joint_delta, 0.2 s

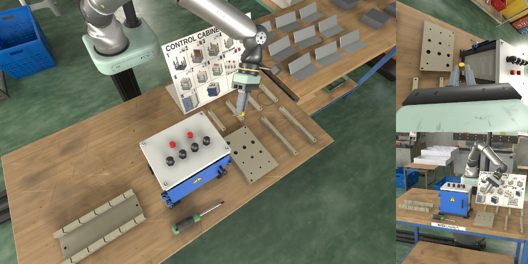R joints -19 51 26 71 -68 69 48, 690 253 201, 51 -44 -74, 14 -81 57, 13. Torso joints 593. Base. Camera 935 -76 750, -40 26 -88, 52 86 2

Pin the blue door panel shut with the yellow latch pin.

R476512460470474506623487
